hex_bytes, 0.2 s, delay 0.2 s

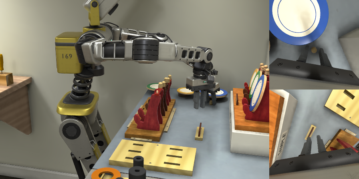R 265 488 1290, 0 100 0, -90 0 -43, 20. L 409 622 1698, 25 95 18, 59 0 -81, 35. Base. Camera 640, 0 31 95, 100 0 0

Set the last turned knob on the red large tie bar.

800800800800800800D16800800800800800800FF2800800800
